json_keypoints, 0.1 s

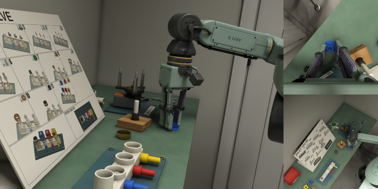R 483 -210 23, 1 0 -100, 70 71 0, 24. Base. Camera 410 593 261, 19 -96 -21, -97 -22 10
{"arm": {"points": [482.2, -210.1, 143.1, 467.4, -225.9, 23.1, 498.4, -194.6, 23.2]}, "base": [0.0, 0.0, 0.000]}

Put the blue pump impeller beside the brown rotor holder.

{"arm": {"points": [482.4, -210.0, 142.1, 462.5, -230.9, 22.1, 503.3, -189.6, 22.2]}, "base": [0.0, -0.1, 0.000]}
